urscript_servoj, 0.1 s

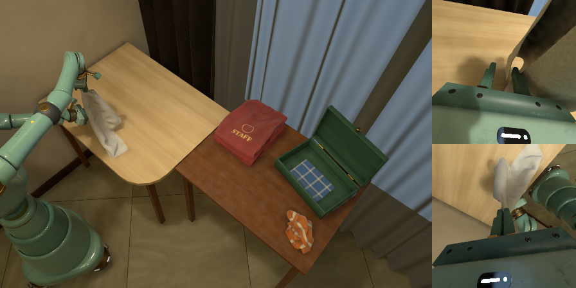R joints 86 -14 -85 27 117 -96 113, 570 63 370, 4 17 -98, -69 -71 -15, 2. L joints 24 8 -38 61 -12 -24 49, 588 103 132, 84 -21 -50, -24 -97 0, 35. Torso joints 513. Base. Camera 131 -1100 1615, 42 34 -84, 65 -76 2
servoj([1.5046, -0.2459, -1.4922, 0.4645, 2.0457, -1.6698, 1.9711]) # right
rq_move(250) # right
servoj([0.4183, 0.1405, -0.6597, 1.0635, -0.2020, -0.4146, 0.8630]) # left
rq_move(174) # left
set_torso([0.513])
set_base([0.000, 0.000, 0.0000])

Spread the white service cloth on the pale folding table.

servoj([1.5045, -0.2437, -1.4923, 0.4690, 2.0460, -1.6696, 1.9743]) # right
rq_move(255) # right
servoj([0.4366, 0.0909, -0.6159, 0.9869, -0.2714, -0.3883, 0.8784]) # left
